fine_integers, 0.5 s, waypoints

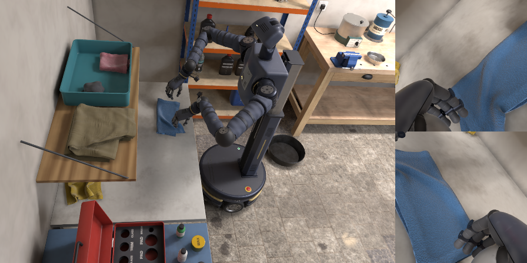R 497 -132 865, 0 0 -100, 86 51 0, 29, tips 15 25 124, 21 69 126, 4 69 125, -13 70 121, -27 72 109. L 474 118 875, 0 0 -100, -99 12 0, 28, tips 15 -25 124, 21 -69 125, 4 -68 125, -12 -69 122, -28 -70 109. Base. Camera 673 1385 2204, -16 -66 -73, -99 9 13
49704,-13206,86516,-15484,-27332,11,2948,1529,2476,12402,2104,6900,12555,351,6947,12502,-1270,6991,12135,-2745,7186,10894,47439,11781,87500,-20794,23530,-81,2816,1485,-2533,12443,2076,-6858,12512,397,-6839,12532,-1228,-6920,12203,-2752,-7031,10920,0,0,0

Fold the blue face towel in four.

49733,-13210,86545,-15487,-27333,8,2965,1489,2543,12463,2052,6931,12489,354,6955,12499,-1267,6997,12132,-2737,7193,10891,47220,11628,86321,-21620,22735,-44,2801,1474,-2483,12406,2090,-6876,12531,399,-6892,12497,-1225,-6927,12200,-2747,-7050,10921,7,0,-2
